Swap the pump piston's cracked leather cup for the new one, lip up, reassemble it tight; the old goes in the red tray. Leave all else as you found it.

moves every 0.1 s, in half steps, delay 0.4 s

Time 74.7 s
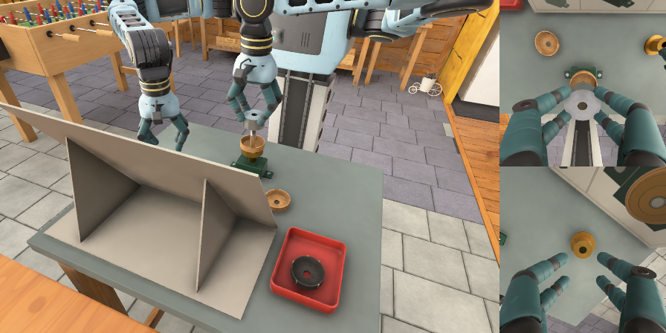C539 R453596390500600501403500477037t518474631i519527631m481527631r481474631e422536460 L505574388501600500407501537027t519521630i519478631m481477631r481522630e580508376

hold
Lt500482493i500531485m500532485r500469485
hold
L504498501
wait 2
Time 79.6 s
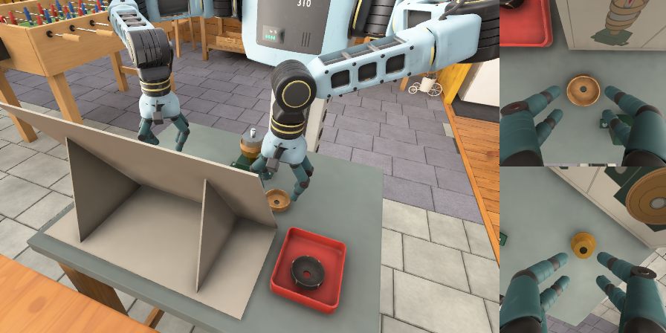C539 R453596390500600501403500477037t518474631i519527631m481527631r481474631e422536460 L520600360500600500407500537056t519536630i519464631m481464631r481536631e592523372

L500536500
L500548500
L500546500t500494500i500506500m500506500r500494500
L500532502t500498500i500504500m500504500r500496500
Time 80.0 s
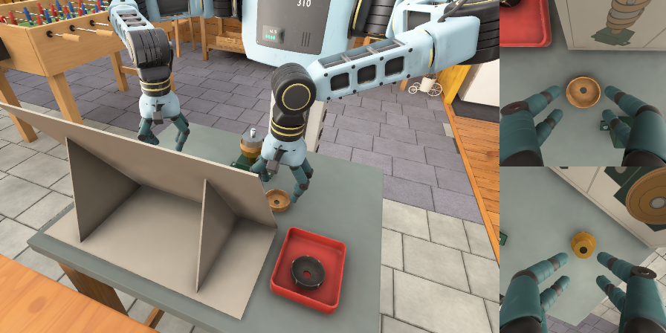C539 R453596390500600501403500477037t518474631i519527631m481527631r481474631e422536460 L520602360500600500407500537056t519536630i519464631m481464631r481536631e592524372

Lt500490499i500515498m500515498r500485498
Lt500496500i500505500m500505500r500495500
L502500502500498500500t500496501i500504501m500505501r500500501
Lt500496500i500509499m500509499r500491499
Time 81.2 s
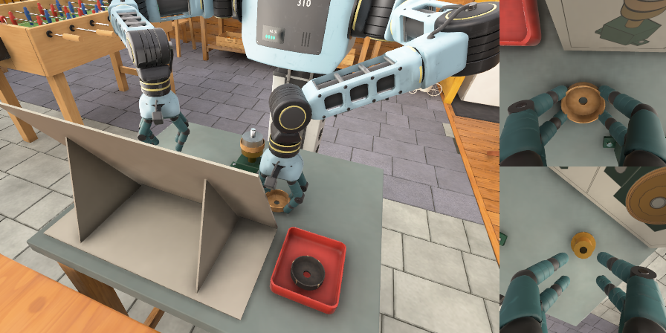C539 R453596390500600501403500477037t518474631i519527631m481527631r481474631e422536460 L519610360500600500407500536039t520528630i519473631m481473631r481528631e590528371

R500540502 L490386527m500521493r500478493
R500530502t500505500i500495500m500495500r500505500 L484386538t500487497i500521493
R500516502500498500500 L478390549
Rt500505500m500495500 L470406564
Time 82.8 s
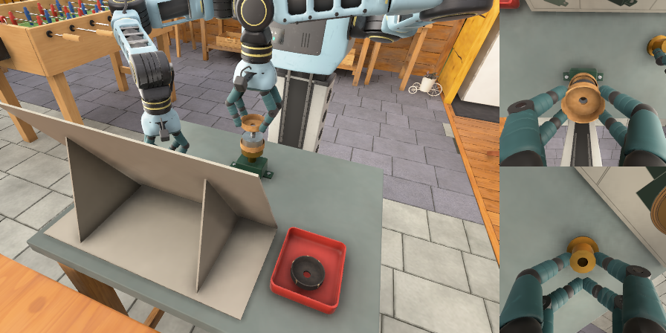C539 R452606390500600501407500464024t518480630i519520631m481505626r481494625e422541459 L505577388500600499407500537040t519528630i519472631m481473631r481528631e580510375

Rt500513496i500481493m500496498r500504498 L502502502
Ri500482493r500503498 L504508503
Rt500512496i500482494m500497499r500502499 L504514503
Rt500511496i500483494m500498499r500502499 L502516500
Rt500511497r500501500 L502520500
Ri500484495 L502522502
Rm500499500 L502524502
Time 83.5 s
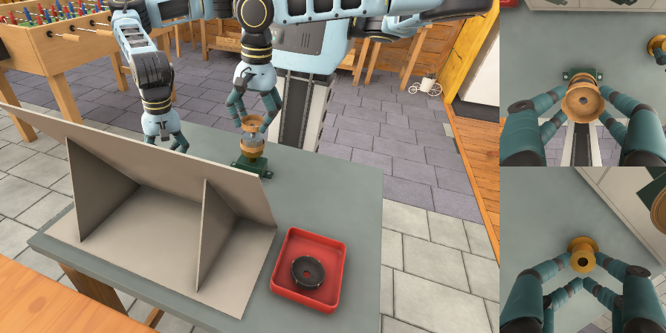C539 R452606390500600501407500464024t518480631i519521631m481506627r481494627e422541459 L505578388500600500407500537040t519528630i519472631m481473631r481528631e580510375

L502522502
Rt500510497i500485495r500501500 L502516500
Rm500500499
Rt500509497i500486495r500499500
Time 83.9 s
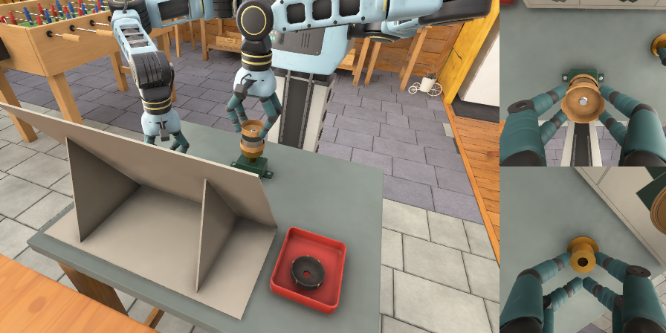C539 R452606390500600501407500464024t518480631i519521631m481507627r481493627e422541459 L505582388500600500407500537040t519528630i519472631m481473631r481528631e579512375

Rm500501500
Ri501487496
Ri501486495m500499500
Rt500510497i501485495r500502500 Lt499494499i500511498m500511498r500489498
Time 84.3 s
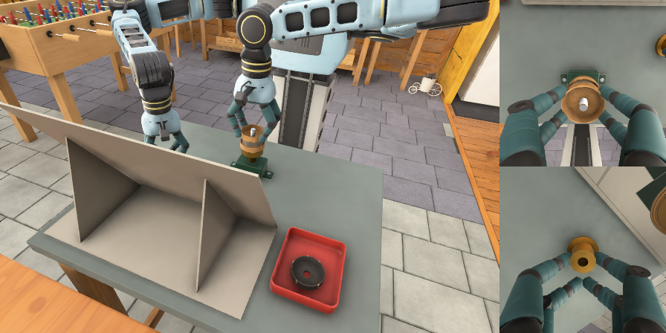C539 R452606390500600501407500464025t518480631i519521631m481507627r481493627e422541459 L505584388500600500407500537040t519528630i519472631m481473631r481528631e579513374

Lt500499500i500499500m500499500r500499500
Lt500502500i500498500m500498500r500502500
Lt500504500i500496500m500496500r500504500
R502486502 Lt500507500i500493500m500493500r500507500
R502460502t500509497i501486495r500500499 Lt499508500i500492500m500492500r500507500
R510430502500496500500 L502484502t499504500i500495500m500495500r500505500
R526404500500488500500i501487496m500500501r500499500e501458492 L502460502r500502500
R551398500500476500500e509454479 L519442495t500499501
R575404498500466500500i501485495m500499500r500501500 L552440480
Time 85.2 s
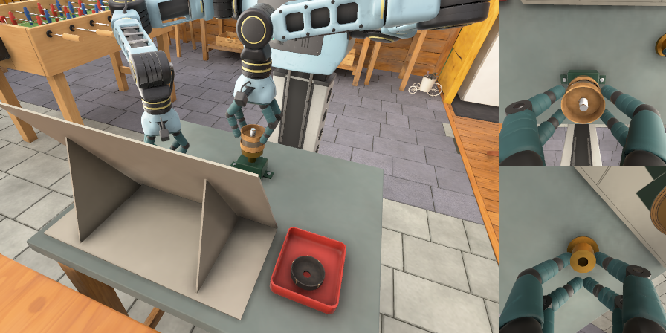C539 R452605390500600501407500464025t518480631i519521631m481507627r481493628e422540460 L505584388500600500407500537051t519534630i519467631m481467631r481534631e579513374

R591414498500458500500 L587452465
R600422498500454500500 L610474455
R600426498500452500500t500508498i501486496m500500499r500499500 L624492449e624512512
R599430500500452498500 L628502448
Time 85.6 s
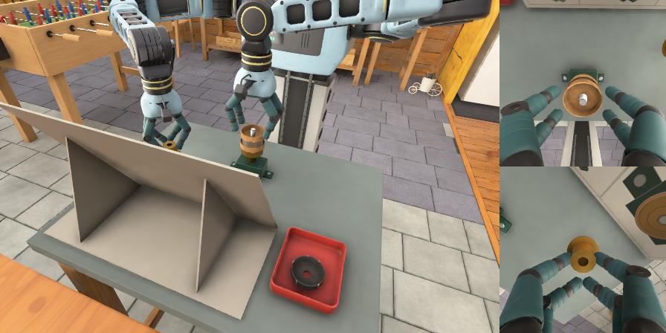C539 R457591390500600501410500456025t518480631i519521631m481508628r481492627e423533457 L506578387500600499407500537057t519537631i519463631m481464631r481537631e583510375

R597438499500452498500 L628504448
R597452499500452498500i501486495m500501500 L628506449
R597468499500452500500i501486495 L626508449
R597484499500452500500i501486495 L626510449
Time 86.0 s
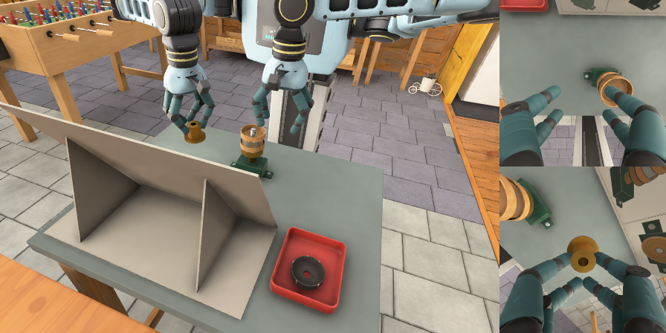C539 R471579390500600500423500437025t518480631i519521631m481507628r481492627e427529452 L522574381499600499407499537056t519536631i519463631m481464631r481537631e598510376

R587500502500458500500i501486495 L610508455
R564514502500468498500 L591508464
R538520502500480498500 L560504477
R516516503
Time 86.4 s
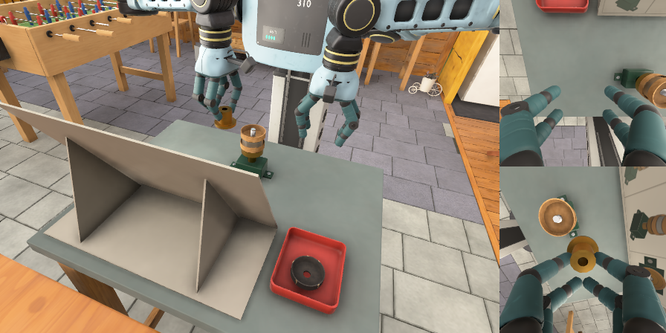C539 R490570389499600501446500416025t518480631i519521631m481508627r481491627e438525442 L546575371499600500407499537056t519536631i519463631m481464631r481537631e624519384

L511500498
hold
hold
hold
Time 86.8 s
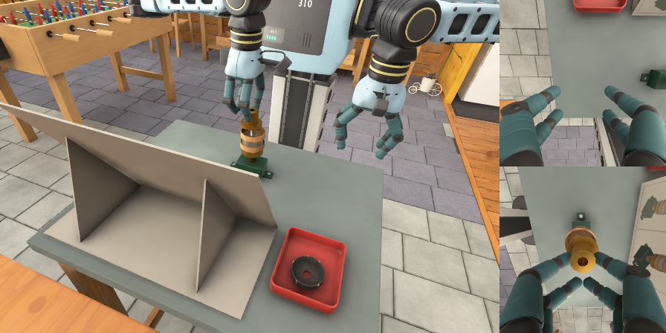C539 R500572389499600501462501408025t518480631i519521631m481508627r481491627e442526438 L560576365499600500407499537056t519536631i519463631m481464631r481537631e632523389

hold
hold
R497496504 L497498504
hold
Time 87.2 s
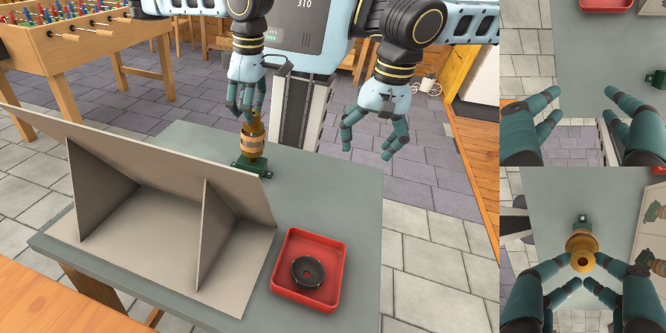C539 R501573389500600501463501407025t518480631i519521631m481508627r481491627e443526437 L561576364500600500407500537056t519536631i519463631m481464631r481537631e633524390

L497498504
hold
hold
R499500504
R499504506
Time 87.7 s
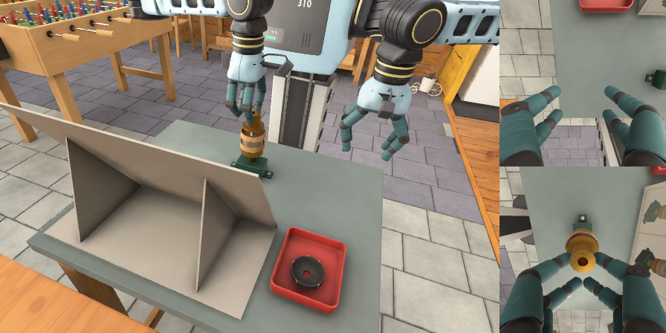C539 R501573389500600501463501407025t518480631i519521631m481508627r481491627e443526438 L561576364500600500407500537056t519536631i519463631m481464631r481537631e633524390

R499510506
R499514504i501486495
R500516502i501486495
R500516502i501486495
R499512504i501486495
Ri501486495
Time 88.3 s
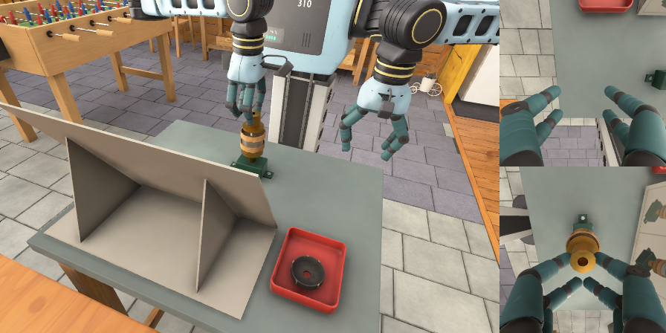C539 R501574389500600501463501407025t518480631i519521631m481508627r481491627e442527438 L561576364500600500407500537056t519536631i519463631m481464631r481537631e633524390

Ri501486495
Ri501487495
Ri501487495
Ri501487495
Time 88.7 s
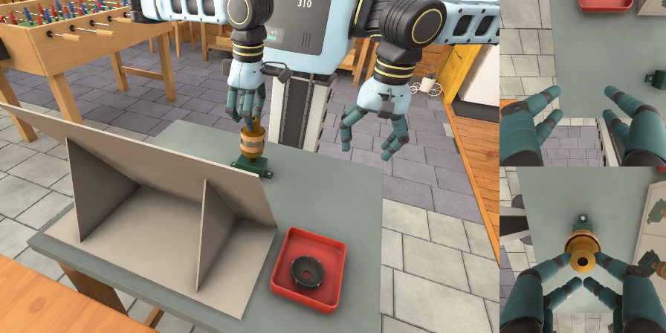C539 R501577389500600501463501407025t518480631i519521631m481508627r481491627e442528438 L561576364500600500407500537056t519536631i519463631m481464631r481537631e633524390

R499498504498508500500t500509497i501486495m500499500r500501500
R499498504498522500500i501486495
R503498507498546500500i501486495
R504498511500568500500i501485495
R508498511500594500500t500510497i501486495m500499500
R514498514500618500500i502486495
